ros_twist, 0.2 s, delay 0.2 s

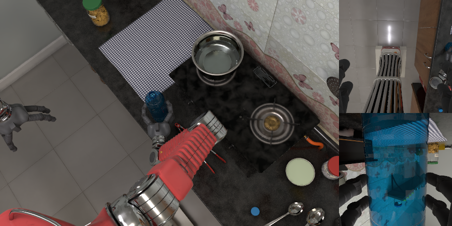R 415 -458 123, 82 -56 -13, 57 82 0, 79, tips 19 -45 146, 18 49 147, -18 48 147, -18 -45 147. L 467 -63 507, 0 0 -100, 0 -100 0, 126, tips 18 74 147, 18 -74 147, -18 -74 147, -18 74 147. Camera -130 -307 1454, 34 -12 -93, -62 -77 -13

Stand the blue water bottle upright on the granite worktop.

right_twist: {linear: {x: 0.000, y: 0.000, z: 0.000}, angular: {x: 0.00, y: 0.00, z: 0.00}}
right_gripper: {position: 0.096}
right_thumb: {thumb_x: 0.000, thumb_y: -0.043, thumb_z: 0.000}
right_index: {index_x: 0.000, index_y: 0.037, index_z: 0.000}
right_middle: {middle_x: 0.000, middle_y: 0.038, middle_z: -0.002}
right_ring: {ring_x: 0.000, ring_y: -0.043, ring_z: 0.000}
left_twist: {linear: {x: 0.000, y: 0.000, z: 0.000}, angular: {x: 0.00, y: 0.00, z: 0.00}}
left_gripper: {position: 0.126}
left_thumb: {thumb_x: 0.000, thumb_y: 0.000, thumb_z: 0.000}
left_index: {index_x: 0.000, index_y: 0.000, index_z: 0.000}
left_middle: {middle_x: 0.000, middle_y: 0.000, middle_z: 0.000}
left_ring: {ring_x: 0.000, ring_y: 0.000, ring_z: 0.000}
